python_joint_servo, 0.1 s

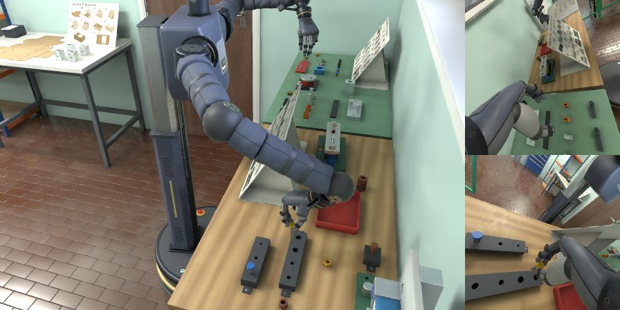R joints 85 68 -115 66 123 -96 -148, 387 -502 910, -4 3 -100, -76 65 5, 9, tips 15 35 125, 24 59 126, 7 60 125, -10 42 56, -22 42 51. L joints 103 90 -98 103 123 -75 -60, 417 401 1094, 0 0 -100, -33 94 0, 57, tips 15 -11 124, 24 -82 125, 6 -83 126, -10 -40 66, -21 -40 59. Torso joints 760. Base. Camera 354 -1281 1672, -14 81 -56, 99 14 -4
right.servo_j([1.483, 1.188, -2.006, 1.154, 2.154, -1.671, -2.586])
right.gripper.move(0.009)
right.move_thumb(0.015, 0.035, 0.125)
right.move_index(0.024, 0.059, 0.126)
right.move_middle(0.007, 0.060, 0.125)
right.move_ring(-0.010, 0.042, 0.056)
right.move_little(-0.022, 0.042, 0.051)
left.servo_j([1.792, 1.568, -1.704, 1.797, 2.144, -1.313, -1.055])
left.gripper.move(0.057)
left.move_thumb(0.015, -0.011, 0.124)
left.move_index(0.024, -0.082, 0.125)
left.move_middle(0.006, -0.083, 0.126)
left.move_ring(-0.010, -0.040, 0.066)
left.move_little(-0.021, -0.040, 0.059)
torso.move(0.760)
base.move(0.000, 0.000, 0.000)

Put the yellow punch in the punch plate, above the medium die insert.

right.servo_j([1.484, 1.187, -2.006, 1.155, 2.153, -1.671, -2.584])
right.gripper.move(0.000)
right.move_thumb(0.017, 0.046, 0.121)
right.move_index(0.023, 0.053, 0.124)
right.move_middle(0.006, 0.055, 0.123)
right.move_ring(-0.010, 0.042, 0.057)
right.move_little(-0.021, 0.042, 0.051)
left.servo_j([1.792, 1.572, -1.704, 1.799, 2.145, -1.313, -1.056])
left.gripper.move(0.056)
left.move_ring(-0.010, -0.040, 0.065)
base.move(0.000, 0.000, 0.109)
